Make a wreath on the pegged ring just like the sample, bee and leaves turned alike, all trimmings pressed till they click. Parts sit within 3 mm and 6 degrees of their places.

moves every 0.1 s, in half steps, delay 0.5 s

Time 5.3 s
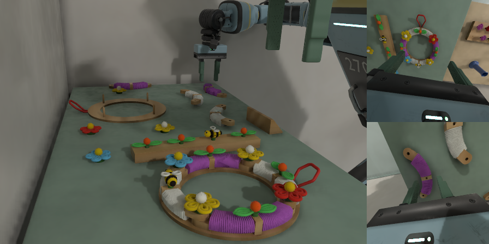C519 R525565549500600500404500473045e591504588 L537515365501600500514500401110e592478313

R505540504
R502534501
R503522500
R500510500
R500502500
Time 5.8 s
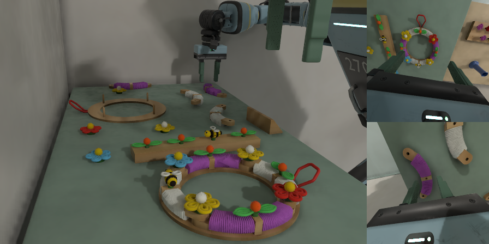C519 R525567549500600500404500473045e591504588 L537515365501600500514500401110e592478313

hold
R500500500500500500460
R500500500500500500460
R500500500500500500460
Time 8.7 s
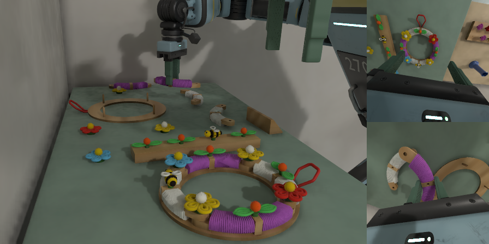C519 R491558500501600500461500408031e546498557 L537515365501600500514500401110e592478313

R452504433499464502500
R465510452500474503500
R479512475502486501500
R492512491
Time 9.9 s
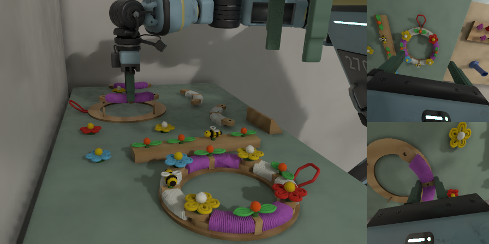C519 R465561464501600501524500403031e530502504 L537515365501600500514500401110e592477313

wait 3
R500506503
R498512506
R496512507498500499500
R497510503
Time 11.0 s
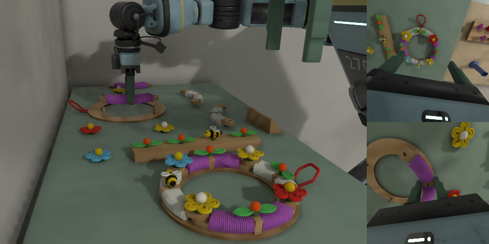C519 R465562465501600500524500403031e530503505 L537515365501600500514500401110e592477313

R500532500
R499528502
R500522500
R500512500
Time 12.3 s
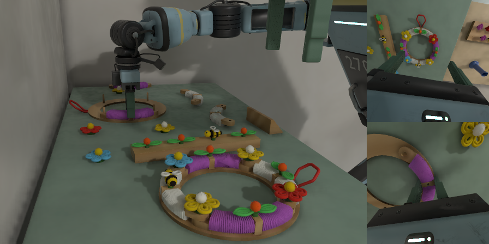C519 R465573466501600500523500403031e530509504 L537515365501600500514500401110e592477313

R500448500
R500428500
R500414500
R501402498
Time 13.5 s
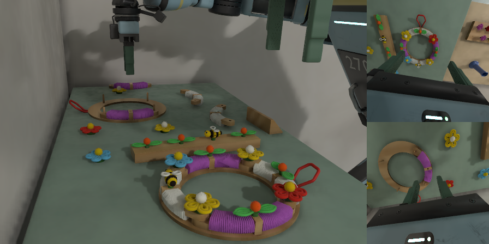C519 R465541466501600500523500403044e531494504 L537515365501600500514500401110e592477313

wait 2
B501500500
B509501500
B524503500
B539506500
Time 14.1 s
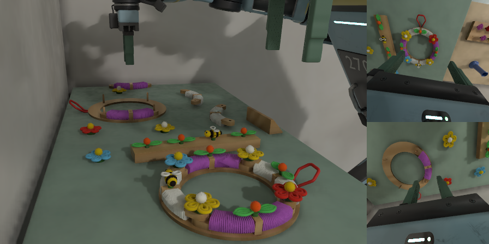C519 R465537466501600500523500403044e531491502 L537515365501600500514500401110e592477313

B547507500
B546507500
B536505500
B520503500
hold
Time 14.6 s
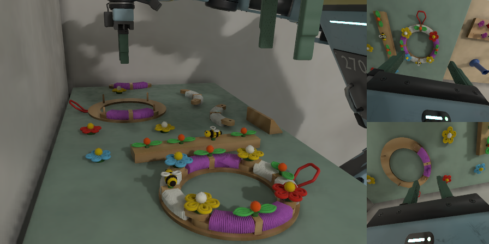C519 R459536464500600500523500403044e527491501 L532514363500600500514500401110e588477312

hold
hold
hold
hold
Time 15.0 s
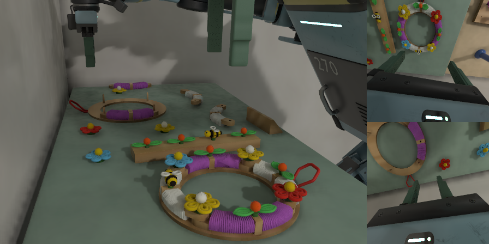C519 R440537459501600500523500403044e509491496 L513516358501600500514500401110e570477307

hold
hold
R501500517500518500500
R500500537500538500500
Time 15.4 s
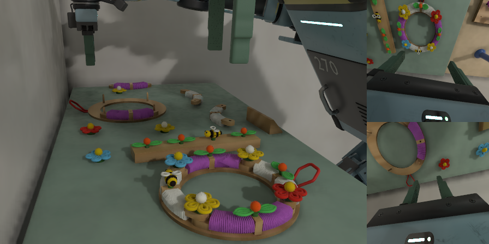C519 R441536459501600500523500403044e508491496 L514515358501600500514500401110e569477307

R500500560500558500500
R501500577500574500500
R502498591500588500500
R501498598499598502500
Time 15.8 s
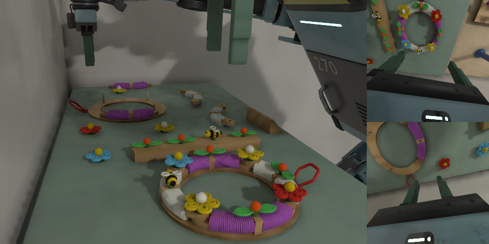C519 R441537459501600500522500402044e508491496 L514515358501600500514500401110e569477307

R503500602499602502500
R502500603498602499500
R502500603498604499500
R503500602500604500500
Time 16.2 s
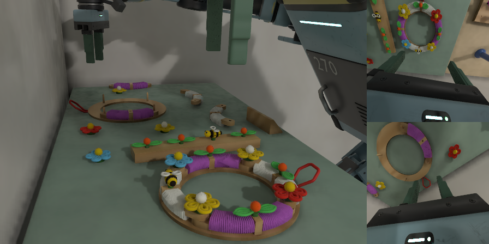C519 R441537473501600500474500403044e508490508 L514515358501600500514500401110e569477307

R503500602500604500500
R503500602500602500500e523494548
R502502603498604499500
R502504603498602499500
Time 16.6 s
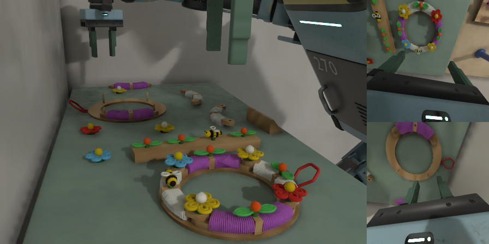C519 R442537496500600499414500448044e511491526 L514515358501600500514500401110e569477307

R503516605501604498500
R503530602501604498500
R503548599500600500500
R503564596500594500500
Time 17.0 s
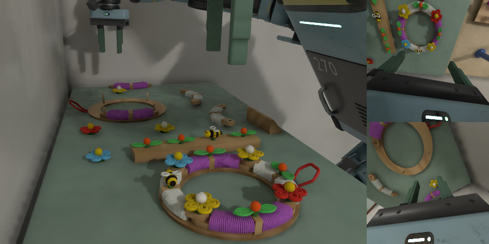C519 R443537518499600500403499523044e516490538 L514515358501600500514500401110e569477307

R503576578500576500500
R501580555500556500500
R499574533500534500500
R500560516500516500500
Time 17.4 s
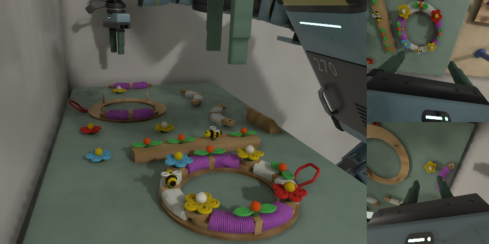C519 R444541540500600500447500585044e520492545 L514515358501600500514500401110e568477307

R499538504502506501500
R499520502
R500510500
hold
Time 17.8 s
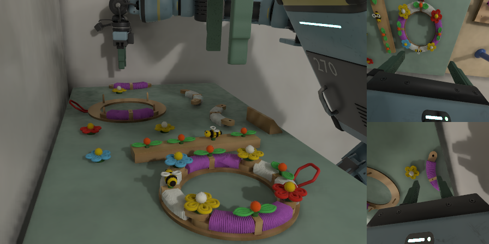C519 R444558556500600500497500600044e521500548 L514515358501600500514500401110e568478307

hold
R500500500
hold
hold
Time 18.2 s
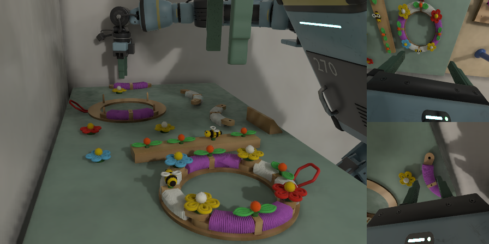C519 R444565557500600500502500600044e521504548 L514515358501600500514500401110e568477307

hold
R502518501501500498500
R505536504
R503542503
R502534501
R501520498
R500508500
hold
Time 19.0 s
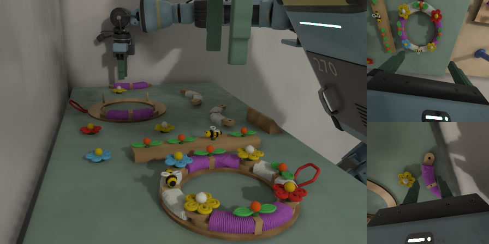C519 R444567557500600501501499600044e521505548 L514515358501600500514500401110e568477307

hold
R498500499500500500460
R500500500500500500460
R500500500500500500460
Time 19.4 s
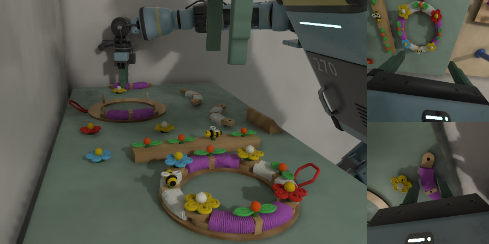C519 R445574557500600501501499600044e521508548 L514515358501600500514500401110e568477307

R500500500500500500468
hold
hold
hold
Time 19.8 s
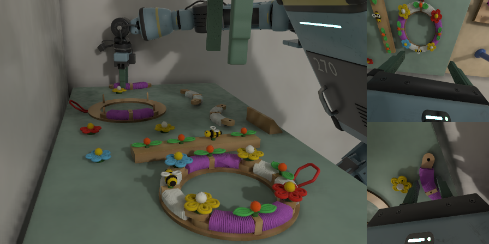C519 R445574557500600501501499600037e521509547 L514515358501600500514500401110e568477307

hold
hold
hold
R501500498
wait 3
R500480500500498500500
R501458496500492500500
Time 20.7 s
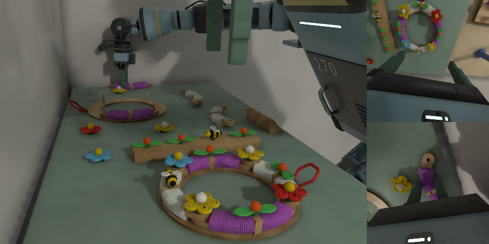C519 R445574557500600501501499600031e521509547 L514515358501600500514500401110e568477307

R506444484500466500500
R512442471501436498500e513466519
R513450459501414498500e516468518
R516464453500404500500e513478519
R517478452498398499500e513490516
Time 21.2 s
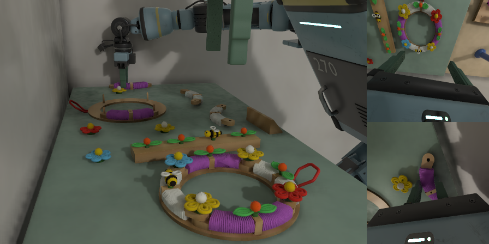C519 R445573557500600501501499600031e521508548 L513515358501600500514500401110e568478307

R516484453498398499500e511494512
R517492452500398500500e505496509
R516496450500398500500e509496508
R517500452500396500500e502498504
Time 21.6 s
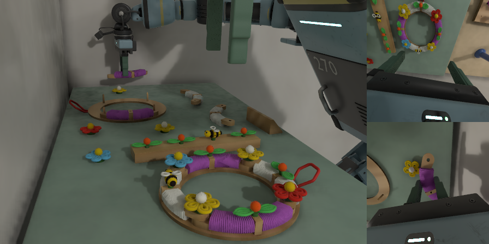C519 R447561551500600502460499591031e524501552 L514515358501600500514500401110e569477307

R517502452501398498500
R517502452501398498500
R516500450500396497500
R517500452500396497500
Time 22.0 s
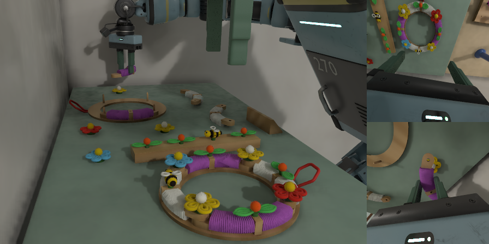C519 R450557541500600501407499538031e526499555 L514515358501600500514500401110e568477307

R517500452500398500500
R516502456500406500500e500494497
R514504462501416498500
R510506469500430500500
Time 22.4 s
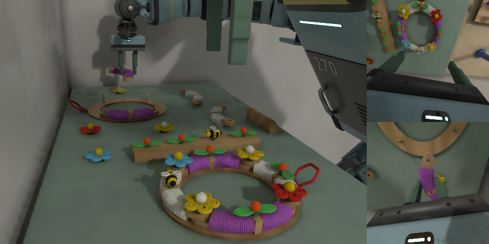C519 R454558530499600501407500463031e527499556 L514515358501600500514500401110e569477307

R508510475500448500500
R504510485500470500500
R502510494
R500508500500498500500
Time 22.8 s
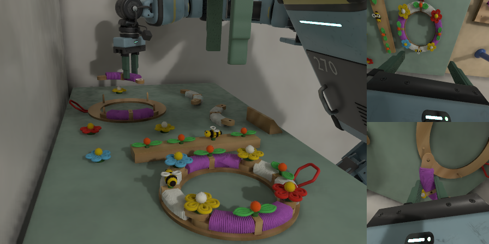C519 R458558520500600500458500409031e526499555 L514515358501600500514500401110e569477307

hold
R500502500
hold
hold
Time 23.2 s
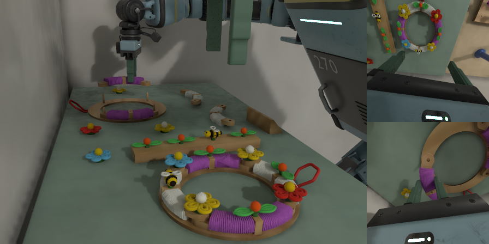C519 R459559514500600501497501400031e525500554 L514515358501600500514500401110e569477307

hold
R502510501500502500500
R504518501
R503522500
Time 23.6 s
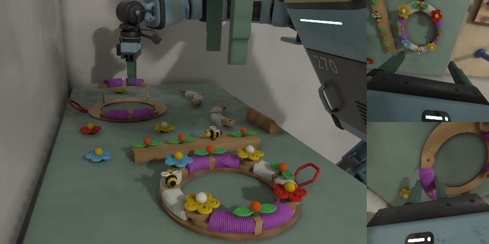C519 R459561514500600501498501400031e525500554 L514515358501600500514500401110e569477307

R500522500
R500526500
R500528500
R500530500
R500530500
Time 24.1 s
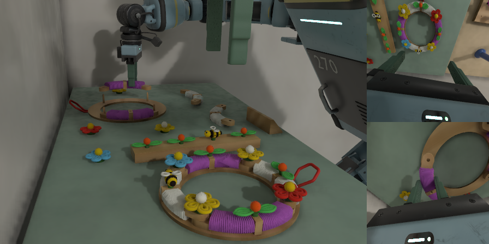C519 R460563514500600501497501400031e525501554 L514515358501600500514500401110e569477306

R500520500
R500512500
hold
hold
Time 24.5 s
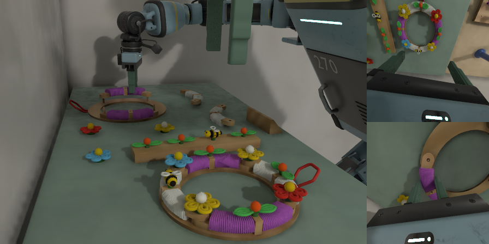C519 R460569514500600501497501400031e525504554 L514515358501600500514500401110e569477306

R500502500500500500513
hold
hold
hold
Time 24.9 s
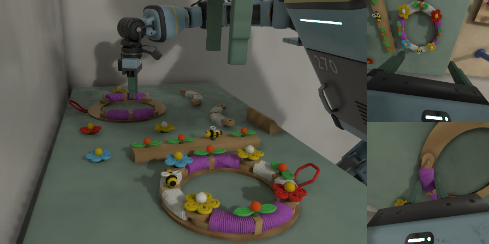C519 R460573514500600500497500400031e525506553 L514515358501600500514500401110e569477307

R500496500
R500482500
R504464501500502500500
R520448504500514500500
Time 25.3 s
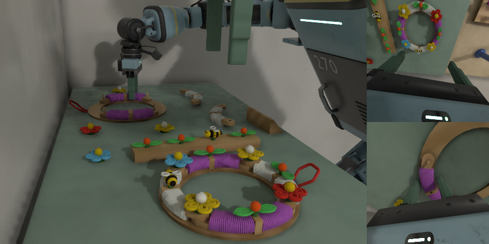C519 R460573514500600500497500400044e525506553 L514515358501600500514500401110e569477306

R543444505500530500500
R570458509500550500500e545476549
R593478513500564500500
R606494513498572499500
R609500513498574499500
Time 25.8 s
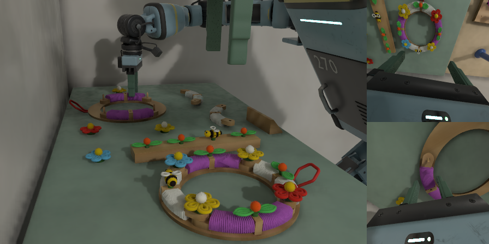C519 R460569514500600500497500400044e525504554 L513515358501600500514500401110e569477307

R608502515498574499500
R606502513498574499500
R599506513498568499500
R588510511498560499500
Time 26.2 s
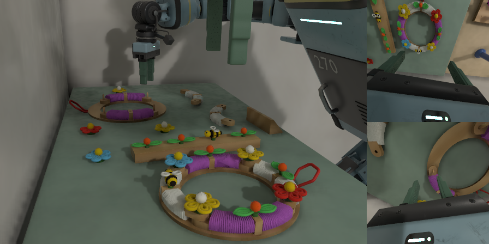C519 R474560516500600501463501407044e535500563 L514515358501600500514500401110e569476306

R566518508500546500500
R546526505500532500500
R523524504498518499500
R509516502
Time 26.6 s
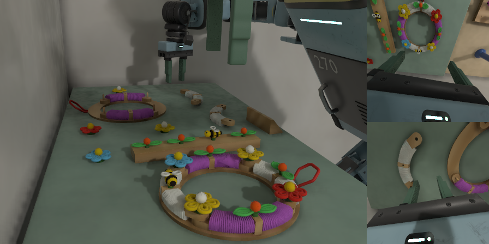C519 R498560519500600500420500440044e551501575 L514515358501600500514500401110e569477306

R500508500
R498504499
R500502500
hold
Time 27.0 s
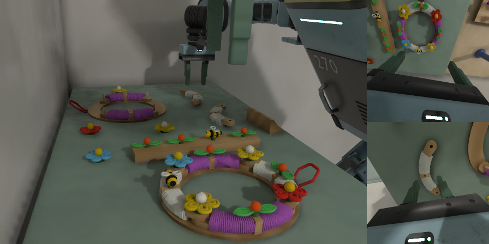C519 R513564520499600500404499472044e562503580 L514515358501600500514500401110e569477306

hold
hold
R500518500501500498500
R501534498
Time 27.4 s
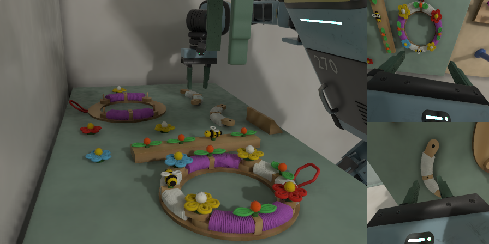C519 R514566521500600500403500475044e563503580 L514515358501600500514500401110e569476306

R501538498
R500530500500500500500
R500520500
R500510500
hold
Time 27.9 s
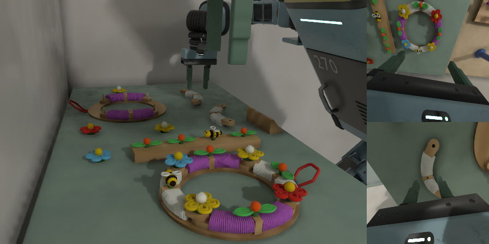C519 R514567521500600500403500475044e562504580 L514515358501600500514500401110e569476306

hold
R500500500500500500460
R500500500500500500460
R500500500500500500461
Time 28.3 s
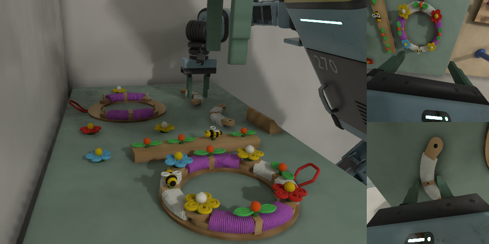C519 R514574520501600500403501475044e561505579 L514515358501600500514500401110e569476306

hold
hold
hold
R500482500
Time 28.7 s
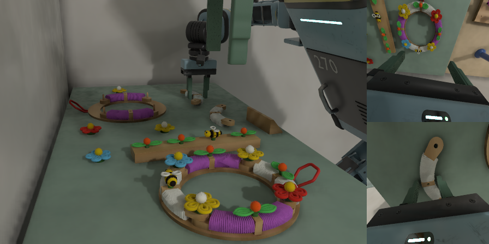C519 R514574520501600500403501475039e561505579 L514515358501600500514500401110e569476306

R497462497
R486446488
R472440477
R454444461
R438456446500502500500
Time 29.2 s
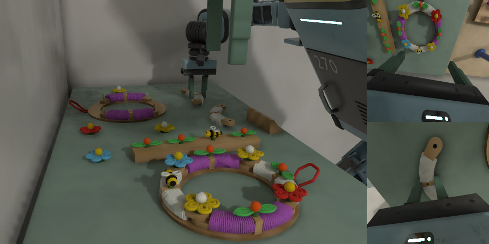C519 R514574521501600500403501475031e561505579 L514515358501600500514500401110e569476306

R428476437e413486451
R423492436
R428498440
R436502446500500503500
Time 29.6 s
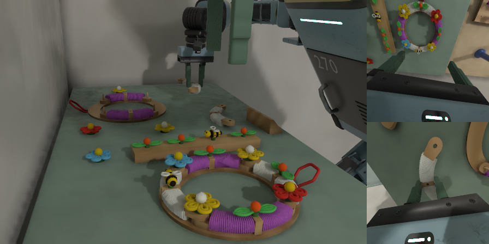C519 R510562517501600500403501475031e558503578 L514515358501600500514500401110e569476306

R449508458
R462512468
R480512483
R494510495
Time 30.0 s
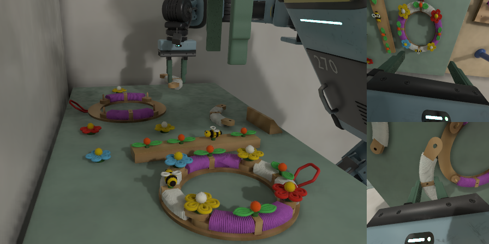C519 R494558504501600501403501476031e540501568 L514515358501600500514500401110e569477306

R500508500
hold
hold
hold
